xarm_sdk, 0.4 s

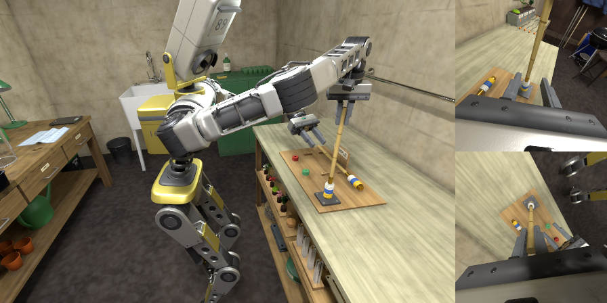R 525 -51 333, 0 1 -100, -98 19 0, 13. L 485 31 215, 38 -82 -42, -91 -42 0, 40. Base. Camera 225 -748 627, -9 87 -49, 100 6 -7
right.set_servo_cartesian([525.1, -51.3, 332.8, 179.8, 0.3, -101.0])
right.set_gripper_position(102)
left.set_servo_cartesian([485.2, 30.8, 215.0, 179.8, -65.2, -64.8])
left.set_gripper_position(307)
base.move(0.0, 0.0, 0.0)

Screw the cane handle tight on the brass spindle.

right.set_servo_cartesian([525.4, -51.4, 332.8, 179.9, 0.4, -99.8])
right.set_gripper_position(187)
left.set_servo_cartesian([485.3, 30.8, 215.0, 179.6, -65.1, -64.7])
base.move(-0.1, 0.1, 0.0)
